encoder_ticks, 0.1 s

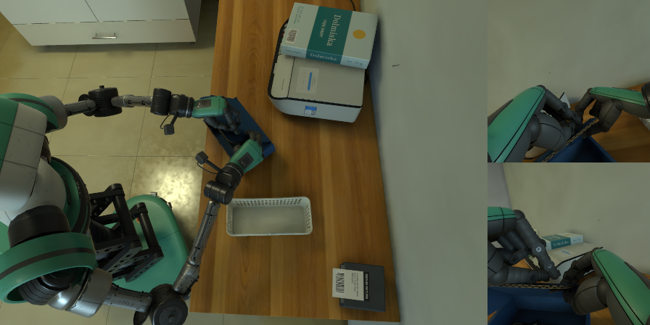R joints 46 34 -38 104 36 -32 58, 632 -26 171, 32 75 -59, 91 -6 41, 0, tips 9 38 123, 22 51 122, 7 55 124, -10 43 56, -22 41 51. L joints 52 25 -39 113 23 -60 44, 601 -7 213, 39 -43 -82, -85 18 -50, 0, tips 15 -46 120, 27 -51 126, 3 -50 124, -10 -42 60, -21 -40 55. Torso joints 181. Base. Camera 481 -480 1078, 10 38 -92, 90 -43 -8
2567,2435,1616,3233,2456,1685,2705,0,9,38,123,22,51,122,7,55,124,-10,43,56,-22,41,51,2641,2335,1607,3337,2305,1368,2552,0,15,-46,120,27,-51,126,3,-50,124,-10,-42,60,-21,-40,55,181,0,0,2048

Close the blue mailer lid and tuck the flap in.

2522,2440,1633,3275,2407,1697,2717,0,16,67,109,21,46,120,5,43,118,-10,43,57,-22,41,51,2576,2358,1593,3407,2220,1405,2591,0,12,-42,121,25,-49,125,4,-51,124,-10,-42,59,-21,-40,54,181,0,0,2048
